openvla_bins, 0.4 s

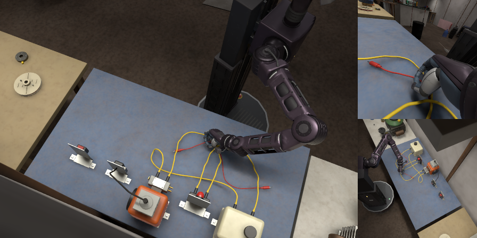R 117 103 1250, -48 47 74, -26 -88 39, 0, tips 15 33 91, 16 44 92, 5 37 56, -8 35 50, -18 34 45. Base. Camera 1197, 2 -42 -91

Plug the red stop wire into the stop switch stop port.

128 128 128 128 128 128 26 128 121 129 127 137 129 128 127 131 128 127 130 128 127 131 128 128 128
